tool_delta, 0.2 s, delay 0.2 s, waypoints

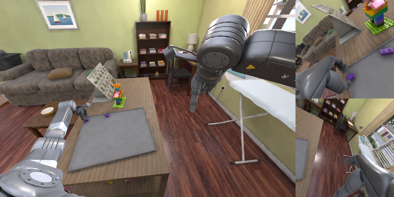R 166 237 324, 0 100 0, 43 0 90, 96, tips 15 -12 123, 21 106 124, 4 106 125, -13 107 122, -28 104 102. L -501 614 615, 0 100 0, 28 0 -96, 29, tips 15 -25 124, 23 -69 125, 6 -69 125, -10 -40 66, -21 -39 59. Base. Camera 665, -1 58 81, 100 2 0

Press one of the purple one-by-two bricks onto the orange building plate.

R500500499500500500500t500500500 L500498502500500501500t500500500i500500500m500500500r499500500l500500500 B500500500
